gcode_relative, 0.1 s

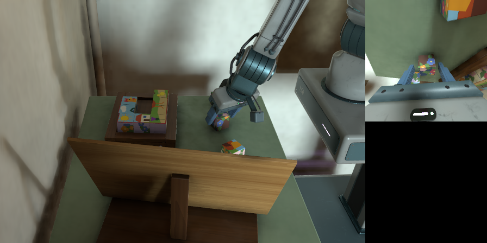R 439 73 33, 20 -41 -89, 90 43 1, 62. Camera 614 898 612, -7 -81 -58, -100 7 3

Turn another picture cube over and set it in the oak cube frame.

G91 G1 X0.6 Y-1.4 Z0.5 A3.8 B1.5 C0.5 S62.0
